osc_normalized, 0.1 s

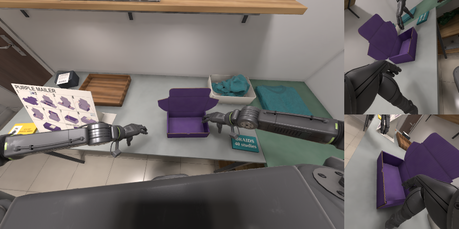R 374 -243 113, -1 1 -100, 71 71 0, 81, tips 13 -10 103, 18 89 104, 3 90 106, -11 90 102, -23 86 87. L 346 142 113, 0 1 -100, -58 82 1, 81, tips 12 10 103, 18 -89 104, 3 -90 105, -10 -90 102, -23 -87 86. Base. Head -6 57. Camera 122 -10 662, 53 -5 -84, -10 -100 0

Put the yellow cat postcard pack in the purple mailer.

[0.000, 0.000, 0.000, 0.000, 0.000, 0.000, -1.00, 0.000, 0.000, 0.000, 0.000, 0.000, 0.000, 0.000, 0.000, 0.000, 0.000, 0.000, 0.000, 0.000, 0.000, 0.000, 0.000, 0.000, 0.000, 0.000, 0.000, 0.000, -1.00, 0.000, 0.000, 0.000, 0.000, 0.000, 0.000, 0.000, 0.000, 0.000, 0.000, 0.000, 0.000, 0.000, 0.000, 0.000, -0.013, 0.150, -0.006, 0.000, 0.000]
